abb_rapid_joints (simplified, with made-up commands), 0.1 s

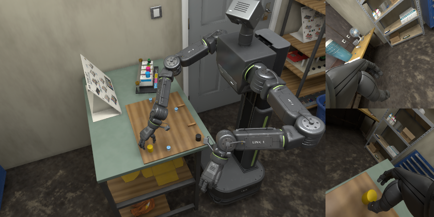R joints 78 -1 -107 58 52 -48 66, 618 86 67, 0 0 -100, 97 26 0, 53, tips 13 6 105, 20 72 106, 5 72 106, -8 34 55, -18 32 50. L joints 98 90 -101 111 57 -68 62, 472 488 230, 0 0 -100, -82 -57 0, 39, tips 13 -13 105, 20 -65 106, 6 -65 105, -9 -34 56, -18 -33 50. Torso joints 760. Base. Camera 733 930 1127, -18 -70 -69, -95 31 -7
T_ROB_R: MoveAbsJ [77.8,-0.8,-106.7,58.2,52.2,-47.9,65.6], v10, fine, tool0;
T_ROB_R: g_MoveTo 52.8;
T_ROB_R: Set_thumb [12.8,6.4,104.9];
T_ROB_R: Set_index [20.2,71.8,105.5];
T_ROB_R: Set_middle [5.4,71.9,105.8];
T_ROB_R: Set_ring [-8.2,33.9,55.4];
T_ROB_R: Set_little [-17.6,32.4,49.7];
T_ROB_L: MoveAbsJ [98.5,90.0,-100.5,110.8,56.8,-68.3,62.3], v10, fine, tool0;
T_ROB_L: g_MoveTo 39.2;
T_ROB_L: Set_thumb [13.1,-13.3,104.6];
T_ROB_L: Set_index [19.8,-65.1,105.8];
T_ROB_L: Set_middle [5.7,-65.2,105.3];
T_ROB_L: Set_ring [-8.7,-33.5,55.8];
T_ROB_L: Set_little [-17.6,-33.1,49.9];
Set_torso [759.7];
Set_base [0.0,0.0,0.0];

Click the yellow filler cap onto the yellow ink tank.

T_ROB_R: MoveAbsJ [77.9,-0.4,-106.7,58.7,52.0,-48.0,65.8], v20, fine, tool0;
T_ROB_R: g_MoveTo 53.0;
T_ROB_R: Set_thumb [12.9,5.7,104.9];
T_ROB_R: Set_index [20.1,71.9,105.5];
T_ROB_R: Set_middle [5.4,72.0,105.8];
T_ROB_R: Set_ring [-8.2,34.0,55.4];
T_ROB_R: Set_little [-17.3,32.4,49.7];
T_ROB_L: g_MoveTo 39.5;
T_ROB_L: Set_thumb [13.2,-13.4,104.6];
T_ROB_L: Set_index [19.8,-64.9,105.8];
T_ROB_L: Set_middle [5.8,-65.9,105.4];
T_ROB_L: Set_ring [-8.7,-33.4,55.7];
T_ROB_L: Set_little [-18.0,-33.2,49.2];
Set_base [-0.1,0.0,0.0];
